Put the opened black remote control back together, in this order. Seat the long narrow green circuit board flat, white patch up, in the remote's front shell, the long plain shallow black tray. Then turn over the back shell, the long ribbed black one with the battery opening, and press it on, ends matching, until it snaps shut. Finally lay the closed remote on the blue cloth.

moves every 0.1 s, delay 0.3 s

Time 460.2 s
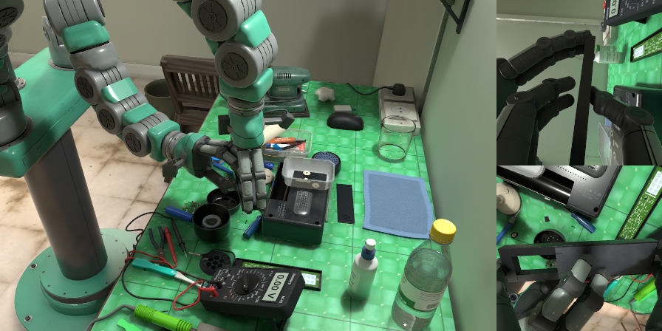C537 R498626412498600503520503402126t500414638i512589637m488588637e448528433 L498625409582501443499600500015t500517645i512485646m488485646e416570471

L493500504t500505500i500494500m500494499
L481500511t500510500i500489500m500489500
R500500500 L475499519t500512500i500487500m500487500
L477498528500499500500
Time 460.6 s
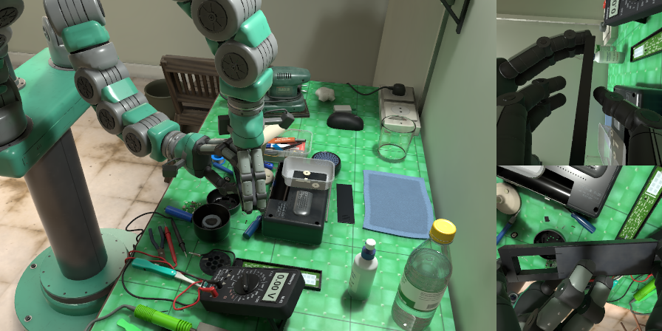C537 R498626412498600503520503402126t500414638i512589637m488588637e448528433 L498625409582501443499600500032t500525645i512476646m488476647e416570471

L486493541500496500500i500495500m500495500e481488511
L495486557500492500500
R502501496500497500500 L501482561500490500500
R504502488500492500500 L506484553500490500500m500497500
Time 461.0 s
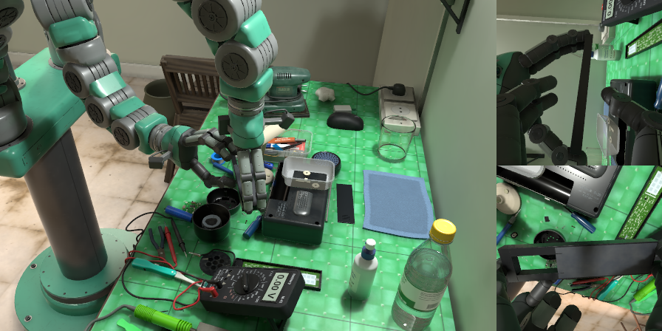C537 R498627412498600503520504402126t500414638i512589637m488588637e448528433 L490624417582501443499600500054t500536645i512465646m488465647e408567473

R509503480500484499500 L506486537500493500500m500499500
R513505471500475499500 L505489527500495500500
R516508466500468499500 L505491521500495500500
R517509464499465499500 L504492516500496500500
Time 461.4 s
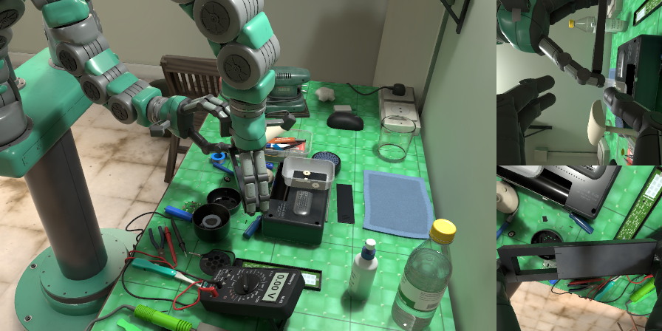C537 R499627410498600503525503403126t500414637i512588637m488588638e449529431 L489618439587501451499600500057t500538645i512463646m488464647e405559481

R517510464499462498500e509527471 L504492514500497500500
R517514464499457498500 L503493512500497500500
R516515466499457498500 L503494510
R515515471500461498500 L502495508500498500500
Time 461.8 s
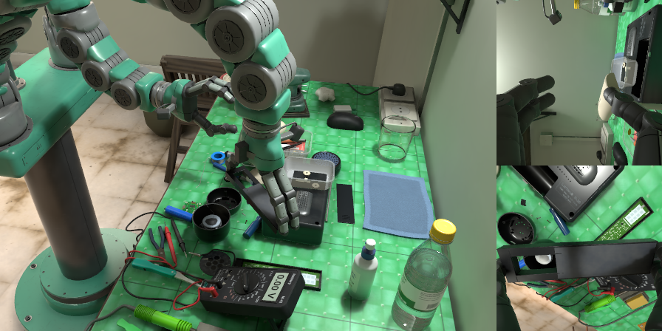C537 R506630395498600501567502426126t500414637i512588637m488588638e454540417 L491614449590501457499600500057t500538645i512463646m488463647e406554486

R509509480500472498500 L502497506
R504505491500486499500
hold
R500500500
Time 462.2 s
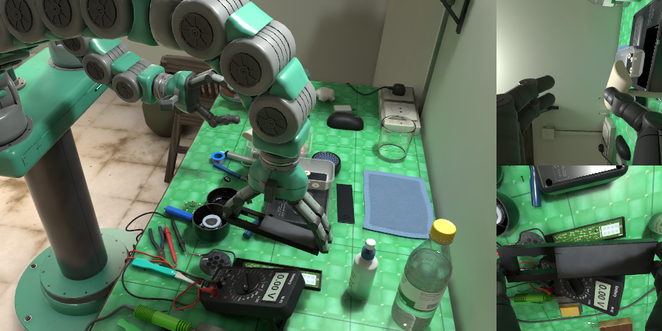C537 R512635383499600500595501468126t500414637i512588637m488588638e457550408 L493611453591501459499600500057t500538645i512463646m488463647e406552488

hold
R500507501500500499500
R500520503501499497500
R499531504501499496500
